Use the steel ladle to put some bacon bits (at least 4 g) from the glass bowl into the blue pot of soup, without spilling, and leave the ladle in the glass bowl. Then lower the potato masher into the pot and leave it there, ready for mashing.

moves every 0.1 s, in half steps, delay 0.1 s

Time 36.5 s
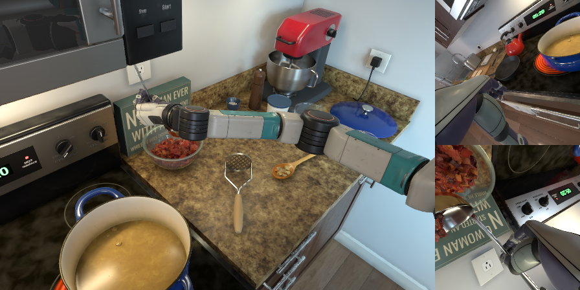C539 R459616443473490596414547480000t515541621i523554621m507552623r488551617l472550606e572614411 L508618258500600500600500500093t515510622i521397619m504395623r487394619l472398598e562601186

R511474502
R503498500i497480491m502489494
R489528498i497479490r500501501
R494512499
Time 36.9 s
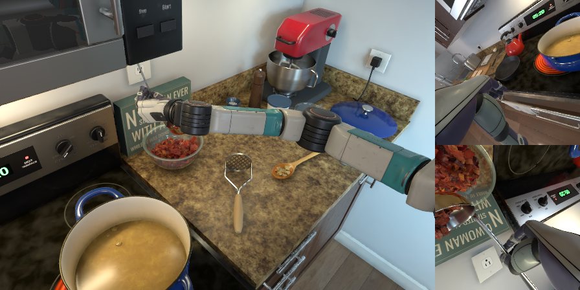C539 R460615443473491596415548480000t515541621i522555621m502550622r488549616l472550606e572613411 L508618258500600500600500500093t515510622i521397619m504395623r487394619l472398598e562601186

R510474500i498478490r500502501 L500500500
R508484501
R496522498
R493518498
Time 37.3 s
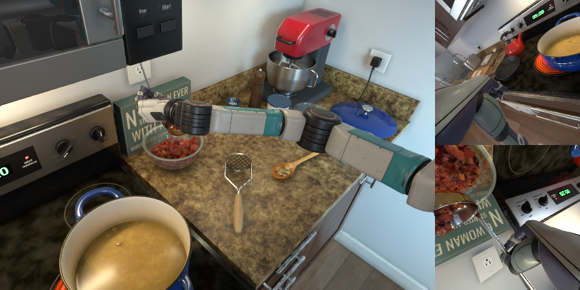C539 R460616443473491596415548480000t516541621i521555621m502550622r488551617l472550606e572615411 L509618258500600500600500500093t515510622i521397619m504395623r487394619l472398598e561601186

R502484499
R510470500
R507484500
R500498500
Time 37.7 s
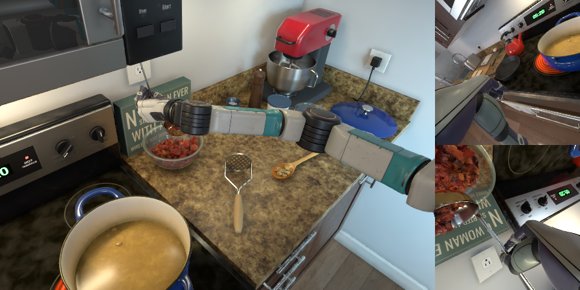C539 R460614443473491596415548480000t516541621i521555621m502550622r488551617l472550606e572614411 L508618258500600500600500500093t515510622i521397619m504395623r487394619l472398598e562601186

hold
R504498502
hold
R503498500t500529484i498477489m503489493
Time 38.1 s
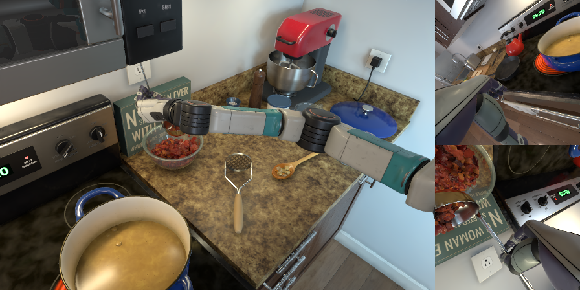C539 R460614443473491596415548480000t516541621i521555621m502550622r488551617l472550606e572614411 L508618258500600500600500500093t515510622i521397619m504395623r487394619l472398598e562601186

hold
hold
hold
R500498500
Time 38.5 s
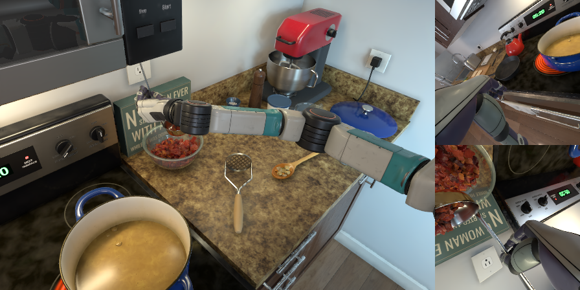C539 R460614443473491596415548480000t516541621i521555621m503550622r488551617l472550606e572614411 L508618258500600500600500500093t515510622i521397619m504395623r487394619l472398598e562601186

hold
hold
hold
hold
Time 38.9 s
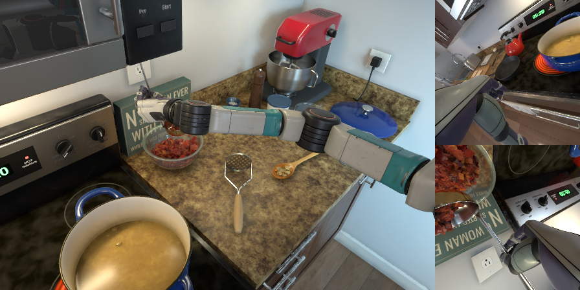C539 R460614443473491596415548480000t516541621i521555621m503550622r488551617l472550606e572614411 L508618258500600500600500500093t515510622i521397619m504395623r487394619l472398598e562601186

hold
hold
hold
hold
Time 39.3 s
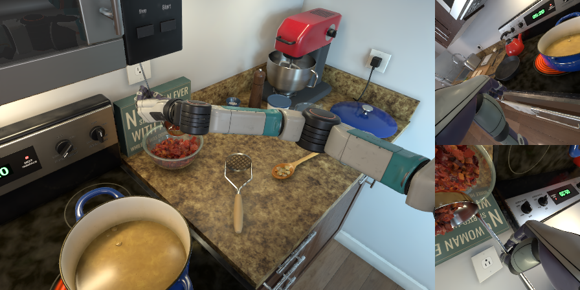C539 R460614443473491596415548480000t516541621i521555621m503551622r488551617l472550606e572614411 L508618258500600500600500500093t515510622i521397619m504395623r487394619l472398598e561601186

hold
hold
hold
hold
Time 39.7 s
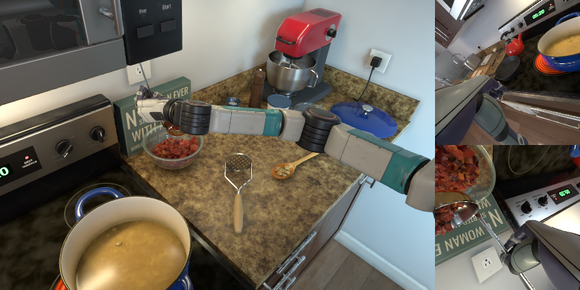C539 R460614443473491596415548480000t516541621i521555621m503551622r488551617l472550606e572614411 L508618258500600500600500500093t515510622i521397619m504395623r487394619l472398598e561601186

hold
hold
hold
hold
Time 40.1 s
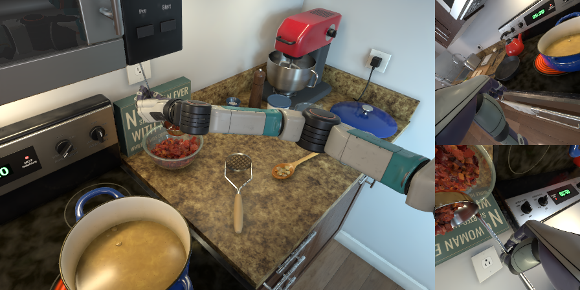C539 R460614443473491596415548480000t516541621i521555621m503551622r488551617l472550606e572614411 L508618258500600500600500500093t515510622i521397619m504395623r487394619l472398598e561601186

Rt499528484m502489494
hold
L503498500
hold
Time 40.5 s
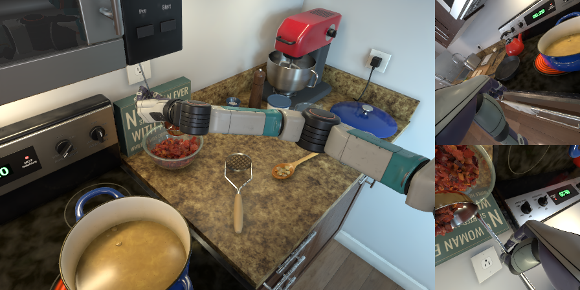C539 R460614443473491596415548480000t515541621i521555621m502550622r488551617l472550606e572614411 L508618258500600500600500500093t515510622i521397619m504395623r487394619l472398598e562601186

R500500500i498477489m503488493 L500500500
R501498502 L498500501
hold
Rm500489494
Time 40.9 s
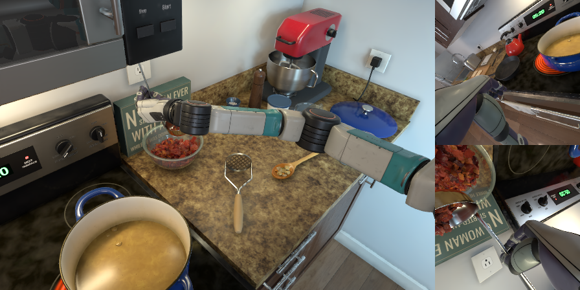C539 R460614443473491596415548480000t515541621i521555621m506551622r488551617l472550606e572614411 L508618258500600500600500500093t515510622i521397619m504395623r487394619l472398598e562601186

L503500498
hold
hold
L502498499
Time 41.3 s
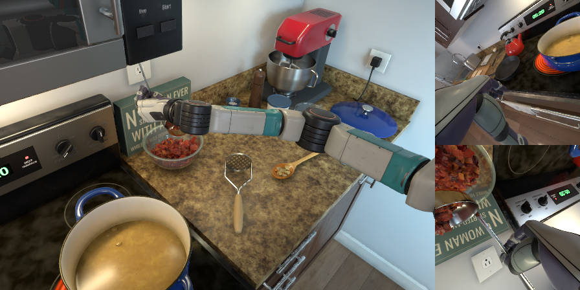C539 R460614443473491596415548480000t515541621i522555621m506551623r488551617l472550606e572614411 L508618258500600500600500500093t515510622i521397619m504395623r487394619l472398598e562601186

hold
hold
hold
hold
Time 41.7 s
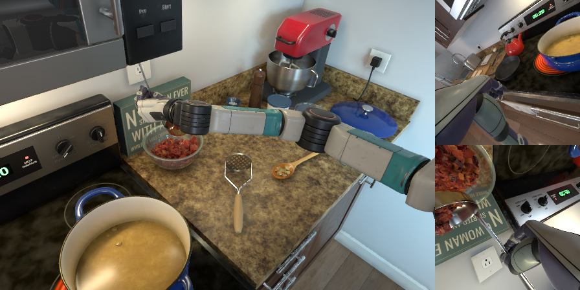C539 R460614443473491596415548480000t515541621i522555621m506551623r488551617l472550606e572614411 L508618258500600500600500500093t515510622i521397619m504395623r487394619l472398598e562601186

hold
hold
hold
hold
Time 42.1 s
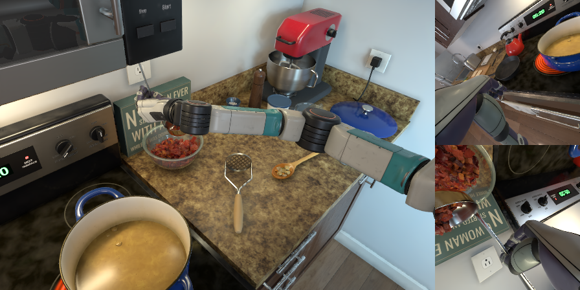C539 R460614443473491596415548480000t515541621i522555621m506551623r488551617l472550606e572614411 L508618258500600500600500500093t515510622i521397619m504395623r487394619l472398598e562601186

hold
hold
hold
hold
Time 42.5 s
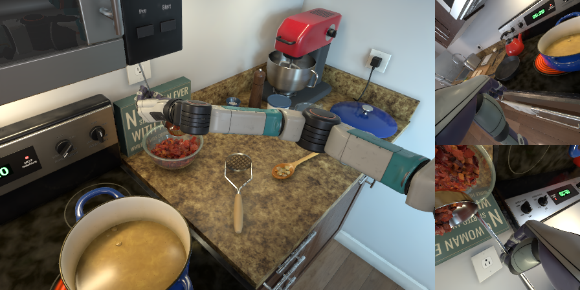C539 R460614443473491596415548480000t515541621i522555621m506551623r488551617l472550606e572614411 L508618258500600500600500500093t515510622i521397619m504395623r487394619l472398598e562601186

hold
hold
hold
hold
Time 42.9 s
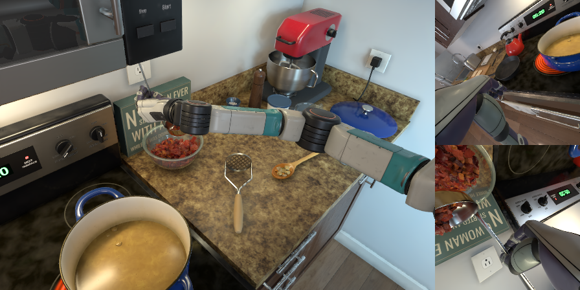C539 R460614443473491596415548480000t515541621i522555621m506551623r488551617l472550606e572614411 L508618258500600500600500500093t515510622i521397619m504395623r487394619l472398598e562601186

hold
hold
hold
hold
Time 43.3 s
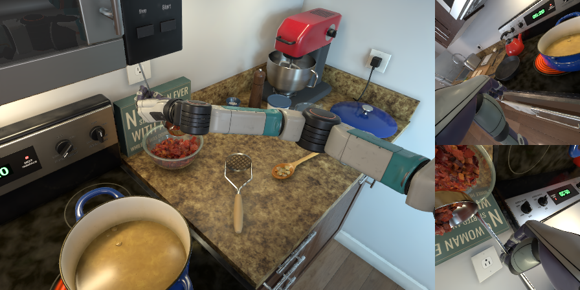C539 R460614443473491596415548480000t515541621i522555621m506551623r488551617l472550606e572614411 L508618258500600500600500500093t515510622i521397619m504395623r487394619l472398598e562601186

hold
hold
hold
hold
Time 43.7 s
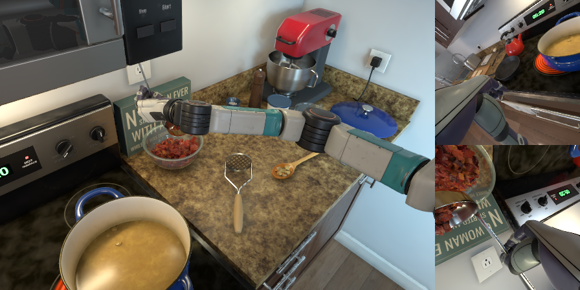C539 R460614443473491596415548480000t515541621i522555621m506551623r488551617l472550606e572614411 L508618258500600500600500500093t515510622i521397619m504395623r487394619l472398598e562601186

hold
hold
hold
hold
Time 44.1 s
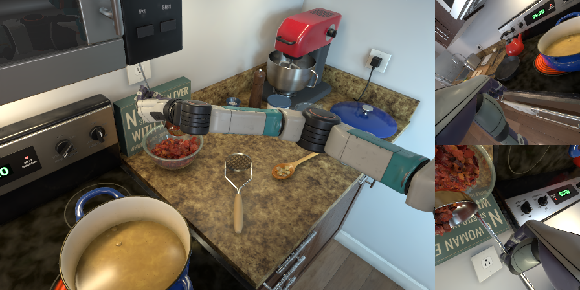C539 R460614443473491596415548480000t515541621i522555621m506551623r488551617l472550606e572614411 L508618258500600500600500500093t515510622i521397619m504395623r487394619l472398598e562601186

hold
R501496492500498500500
R500494483500496500500t500528485
R500490470501492502500
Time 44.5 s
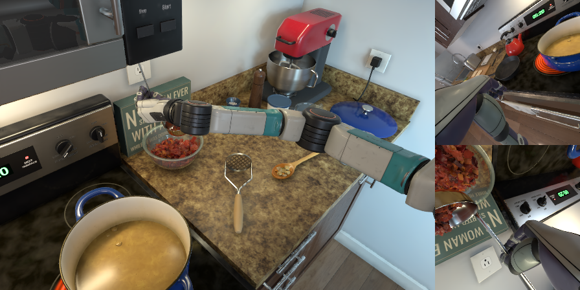C539 R460613441471491595415548479000t516541621i522555621m506551623r488551617l472550606e572614411 L508618258500600500600500500093t515510622i521397619m504395623r487394619l472398598e562601186

R500486457501490502500e504492505
R499484443498488501500
R498480431498486501500
R496480425500484503500
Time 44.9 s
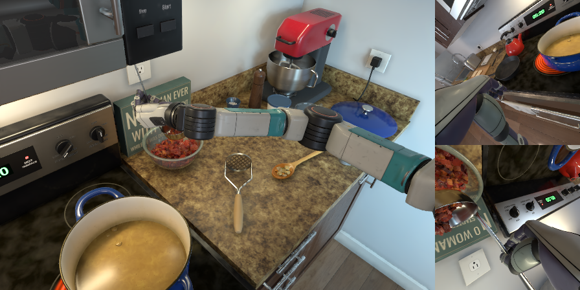C539 R459611431464491593416547472000t516541621i522555621m506551623r488551617l472550606e573613412 L508618258500600500600500500093t515510622i521397619m504395623r487394619l472398598e562601186

R496482422498484504500
R498484421498484504500
R497486417500484503500
R496488415500484503500
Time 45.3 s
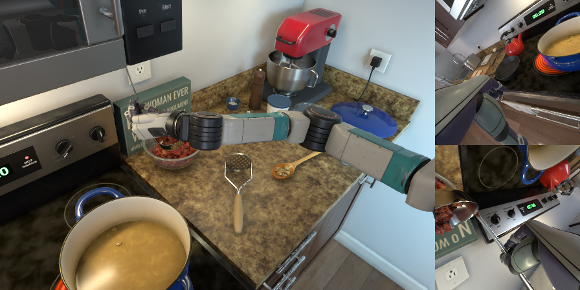C539 R458608414453491588419544462000t516541621i522555621m506551623r488551617l472550606e573613412 L508618258500600500600500500093t515510622i521397619m504395623r487394619l472398598e562601186

R495490414497484502500e487500490
R496490412497484502500e482496486
R496490412500484503500e480500483
R496492412498484504500e478502481
